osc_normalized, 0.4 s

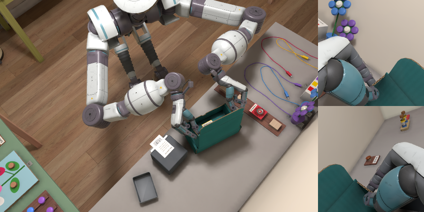R 851 -56 1075, 76 35 -55, 42 -91 0, 0, tips 22 48 153, 24 70 156, 9 55 79. L 848 174 1078, 76 -34 -56, -40 -92 0, 0, tips 22 -47 153, 25 -70 156, 9 -55 80. Base. Camera 1204 -339 2274, -41 15 -90, 46 89 -6

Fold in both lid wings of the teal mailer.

[-0.231, 0.005, -0.197, 0.046, -0.119, -0.015, 1.00, -0.003, 0.003, 0.004, 0.000, 0.000, 0.000, 0.000, 0.000, 0.000, -0.232, -0.009, -0.202, -0.049, -0.108, 0.005, 1.00, 0.000, -0.009, -0.003, 0.000, 0.000, 0.000, 0.000, -0.006, -0.012, 0.000, 0.000, 0.000]
